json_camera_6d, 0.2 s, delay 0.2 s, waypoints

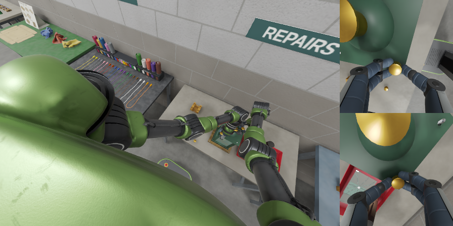R 559 121 868, 0 40 92, -13 -91 40, 12, tips 0 -15 143, 12 12 145, -12 16 146. L 388 154 850, 5 41 91, -45 82 -35, 13, tips 0 16 144, 12 -14 145, -12 -14 146. Base. Camera 1018, 0 -48 -88
{"right": {"position": [0.559, 0.121, 0.868], "rotation": [-0.991, 0.119, -0.057, -0.132, -0.908, 0.397], "gripper": 0.012, "thumb": [0.000, -0.015, 0.143], "index": [0.012, 0.012, 0.145], "middle": [-0.012, 0.016, 0.146]}, "left": {"position": [0.388, 0.154, 0.850], "rotation": [0.893, 0.391, -0.222, -0.447, 0.824, -0.347], "gripper": 0.013, "thumb": [0.000, 0.016, 0.144], "index": [0.012, -0.014, 0.145], "middle": [-0.012, -0.014, 0.146]}, "base": [0.000, 0.000, 0.000]}

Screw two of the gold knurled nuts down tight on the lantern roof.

{"right": {"position": [0.559, 0.120, 0.866], "rotation": [-0.551, -0.735, 0.396, 0.833, -0.516, 0.200], "gripper": 0.000, "thumb": [0.000, 0.011, 0.129], "index": [0.012, -0.007, 0.136], "middle": [-0.012, -0.008, 0.135]}, "left": {"position": [0.386, 0.152, 0.851], "rotation": [-0.019, 0.878, -0.478, -0.997, 0.017, 0.071], "gripper": 0.000, "thumb": [0.000, -0.011, 0.129], "index": [0.012, 0.006, 0.137], "middle": [-0.012, 0.006, 0.137]}, "base": [0.000, -0.001, 0.000]}
